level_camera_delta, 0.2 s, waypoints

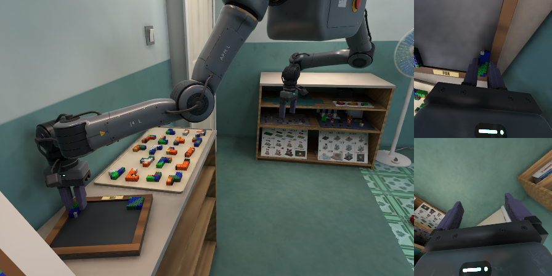R 419 451 1326, 0 100 0, -72 0 -69, 94. L -370 445 577, 0 100 0, -100 0 -4, 24. Base. Camera 481, -1 40 91, 100 2 0

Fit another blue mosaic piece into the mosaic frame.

R500500500 L501482504500499500528
